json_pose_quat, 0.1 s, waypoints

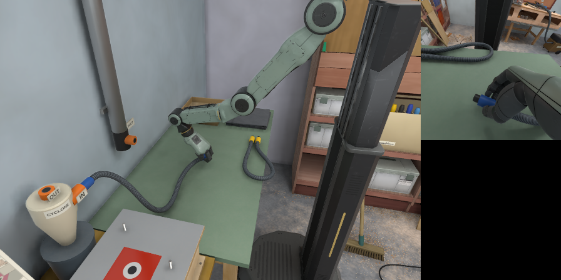R 515 -125 60, -1 -38 -92, -84 51 -20, 22, tips 19 33 148, 30 74 150, 8 75 149, -13 49 72. Base. Camera 236 980 838, 19 -84 -52, -98 -21 -1
{"arm": {"position": [0.515, -0.125, 0.060], "rotation": [0.096, 0.468, -0.862, 0.168], "gripper": 0.022, "thumb": [0.019, 0.033, 0.148], "index": [0.030, 0.074, 0.150], "middle": [0.008, 0.075, 0.149], "ring": [-0.013, 0.049, 0.072]}, "base": [0.000, 0.000, 0.000]}

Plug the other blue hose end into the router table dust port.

{"arm": {"position": [0.512, -0.101, 0.068], "rotation": [0.099, 0.407, -0.896, 0.148], "gripper": 0.007, "thumb": [0.022, 0.062, 0.139], "index": [0.028, 0.059, 0.145], "middle": [0.008, 0.062, 0.144], "ring": [-0.013, 0.049, 0.070]}, "base": [0.000, 0.000, -0.001]}
